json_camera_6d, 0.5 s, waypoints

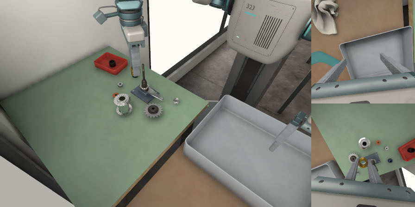R -72 -123 641, -1 66 75, -30 -72 63, 33. L 361 152 445, 1 65 76, -67 -56 49, 128. Base. Camera 1459, -1 -66 -75
{"right": {"position": [-0.072, -0.123, 0.641], "rotation": [-0.955, 0.215, -0.203, -0.295, -0.715, 0.633], "gripper": 0.033}, "left": {"position": [0.361, 0.152, 0.445], "rotation": [-0.740, 0.511, -0.437, -0.672, -0.557, 0.487], "gripper": 0.128}, "base": [0.000, 0.000, 0.000]}

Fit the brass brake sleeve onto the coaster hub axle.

{"right": {"position": [-0.051, -0.175, 0.706], "rotation": [-0.953, 0.229, -0.200, -0.304, -0.714, 0.630], "gripper": 0.000}, "left": {"position": [0.361, 0.152, 0.445], "rotation": [-0.740, 0.510, -0.438, -0.673, -0.556, 0.489], "gripper": 0.128}, "base": [0.000, 0.000, 0.000]}
